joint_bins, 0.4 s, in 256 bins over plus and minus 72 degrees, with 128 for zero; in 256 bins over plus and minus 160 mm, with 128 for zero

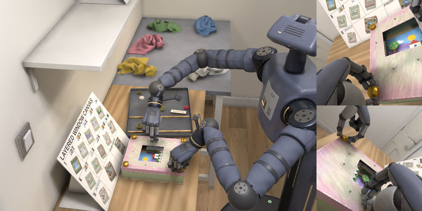R joints 70 42 -80 87 113 -44 -51, 566 -77 86, 7 26 -96, 21 94 27, 3, tips 15 39 124, 24 56 125, 6 56 126, -10 40 66, -21 39 60. L joints 67 37 -80 124 35 -97 88, 479 106 87, 0 0 -100, -99 -15 0, 20, tips 15 -28 125, 24 -64 126, 6 -63 125, -10 -40 66, -21 -39 59. Torso joints 659. Base. Camera 624 1170 1165, -5 -81 -59, -100 7 -2

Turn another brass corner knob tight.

128 128 128 128 128 128 128 65 128 128 128 128 128 128 128 128 128 128 128 128 128 128 128 130 143 128 129 140 166 82 10 129 122 127 128 131 128 128 130 127 128 128 124 129 127 125 128 128 128 128
